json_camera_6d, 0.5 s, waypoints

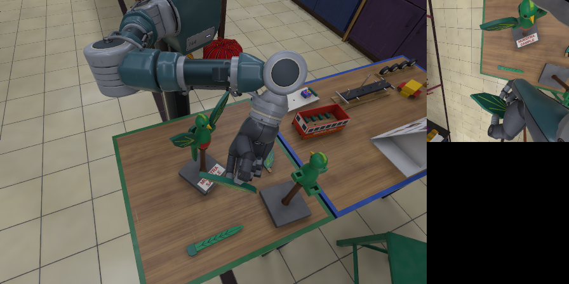R 37 87 413, -24 91 -34, -19 29 94, 23, tips 16 21 106, 17 72 107, 6 45 63, -10 42 56, -22 42 51. Base. Camera 748, 3 -58 -81
{"arm": {"position": [0.037, 0.087, 0.413], "rotation": [-0.951, -0.289, -0.106, -0.194, 0.294, 0.936], "gripper": 0.023, "thumb": [0.016, 0.021, 0.106], "index": [0.017, 0.072, 0.107], "middle": [0.006, 0.045, 0.063], "ring": [-0.010, 0.042, 0.056], "little": [-0.022, 0.042, 0.051]}, "base": [0.000, 0.000, 0.000]}

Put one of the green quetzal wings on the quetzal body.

{"arm": {"position": [0.150, 0.057, 0.444], "rotation": [-0.832, -0.173, -0.527, -0.530, 0.530, 0.662], "gripper": 0.007, "thumb": [0.017, 0.028, 0.104], "index": [0.018, 0.064, 0.105], "middle": [0.006, 0.046, 0.063], "ring": [-0.011, 0.042, 0.056], "little": [-0.022, 0.042, 0.051]}, "base": [0.000, 0.000, 0.000]}
